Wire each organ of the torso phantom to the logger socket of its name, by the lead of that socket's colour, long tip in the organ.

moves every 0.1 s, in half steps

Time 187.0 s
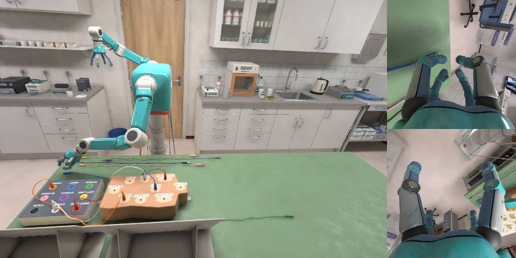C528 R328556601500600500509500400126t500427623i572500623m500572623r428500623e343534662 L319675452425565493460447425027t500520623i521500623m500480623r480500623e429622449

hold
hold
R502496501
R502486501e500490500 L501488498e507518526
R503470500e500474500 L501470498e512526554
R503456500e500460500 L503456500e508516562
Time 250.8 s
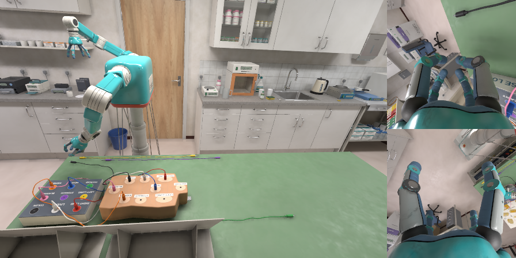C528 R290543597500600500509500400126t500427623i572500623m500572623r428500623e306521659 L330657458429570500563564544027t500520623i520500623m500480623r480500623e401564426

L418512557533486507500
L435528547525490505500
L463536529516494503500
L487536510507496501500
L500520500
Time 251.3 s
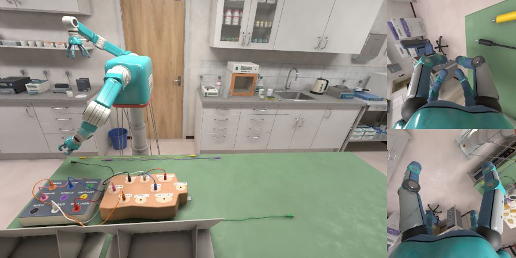C528 R290543597500600500509500400126t500427623i572500623m500572623r428500623e306521659 L313663470425566509555553564027t500520623i520500623m500480623r480500623e395582429

hold
L501498498
hold
L502500501t500501500r499500500
L502514507
L504532511
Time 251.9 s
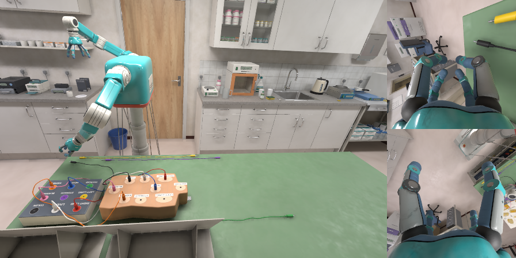C528 R290543597500600500509500400126t500427623i572500623m500572623r428500623e306521659 L313666471425566509554553565027t500520623i520500623m500480623r480500623e395584430

L505554519500498500500
L506570524500496500500
L505568519
L504558514
L504542508
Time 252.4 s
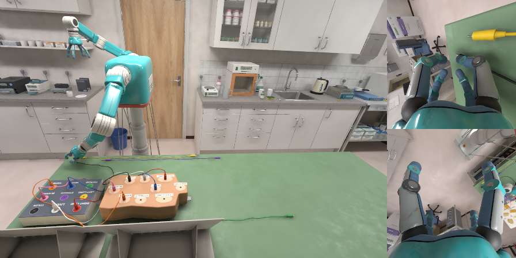C528 R290543597500600500509500400126t500427623i572500623m500572623r428500623e306521659 L314684476425566508553553566027t500521623i520500623m500480623r479500623e396600438

L502528504
L500518500
L500512500t500496500i496500500m500504500r505500500
L504508498t500496500i495500500m500505500
L504508498t500497501i495500500r503500501
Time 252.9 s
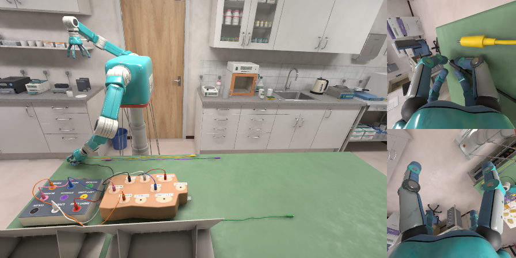C528 R290543598500600500509500400126t500427623i572500623m500572623r428500623e306521659 L314689477425565508553554565022t500517622i519500623m500481623r483500622e396604440

Lt500503501i495500500m500505500r497500501
L504508498i495500500m500505500
Li494500500m500505500
Li494500500m500505500
Li494500500m500505500
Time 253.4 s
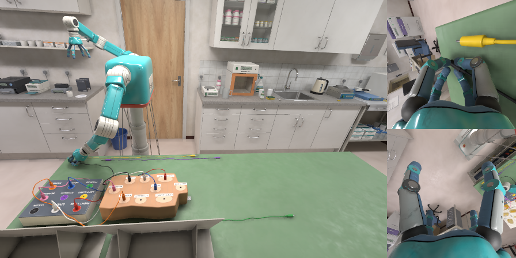C528 R290543598500600500509500400126t500427623i572500623m500572623r428500623e306521659 L314689476425565508553554565014t500516622i511500624m500489623r484500622e397604441

Li494500499m500505500
Li494500499m500506500
Lm500506499
Lt500489495i480500486m500520486r517500491
Lt500477485i465500466m500535466r533500475
L506506499t500469474i459500447m500540448r541500458
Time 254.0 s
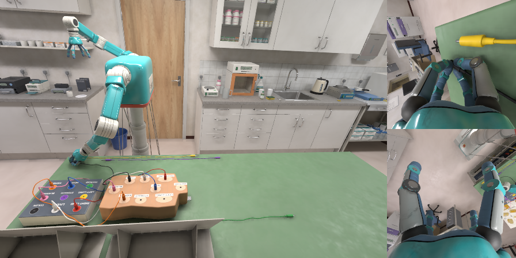C528 R290543598500600500509500400126t500427623i572500623m500572623r428500623e306522659 L314689476425565508553554565006t500514621i505500623m500495623r486500621e397604441

L506498499t500470475i459500449m500539451r539500460
L508492499t500472476i460500450m500538452
L508480499t500473477m500538453
L506466499t500475480i462500455m500536458r538500463
L506462502t500480486i466500466m500532468r533500473
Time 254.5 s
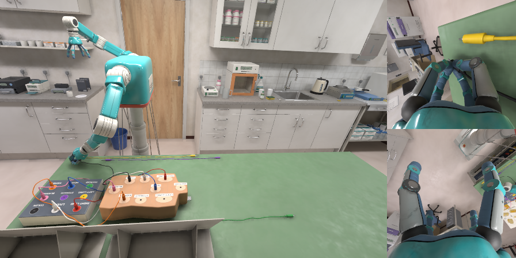C528 R290543597500600500509500400126t500427623i572500623m500572623r428500623e306521659 L315685476425566508553553566002t500512620i504500622m500496621r486500621e397601438

L506466499t500481487i467500469m500530471r531500475
L503480500
L503492500
hold
hold
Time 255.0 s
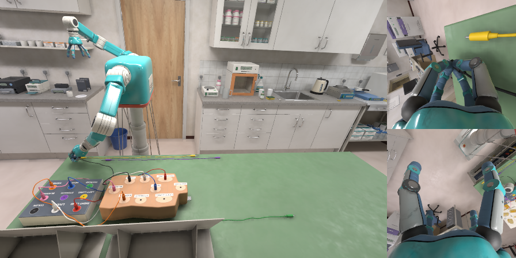C528 R290543597500600500509500400126t500427623i572500623m500572623r428500623e306521659 L316681476425566508553553566003t500512620i505500622m500496621r486500621e397597436

L504480501
L508460499497502500500
L515436494487508500500
L522418487474514499500e497426466
L526410469463522498500e497406466
